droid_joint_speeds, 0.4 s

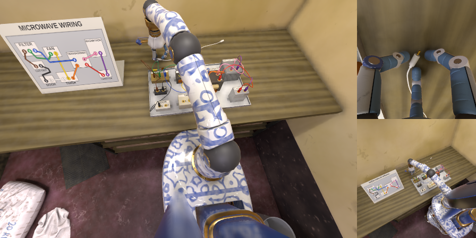R joints -15 58 4 46 -3 74 42, 671 180 864, 3 2 -100, 91 -42 2, 29, tips 0 -21 145, 21 12 146, -19 11 145. Torso joints 455. Base. Head -7 66. Camera -1 144 1456, 41 -5 -91, -12 -99 0

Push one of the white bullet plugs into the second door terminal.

[0.00, 0.00, 0.00, 0.00, 0.00, 0.00, 0.00, 0.76, 0.000, 0.006, -0.001, -0.009, -0.005, -0.003, 0.012, -0.004, -0.003, 0.000, 0.000, 0.000, 0.000, 0.00, 0.00]
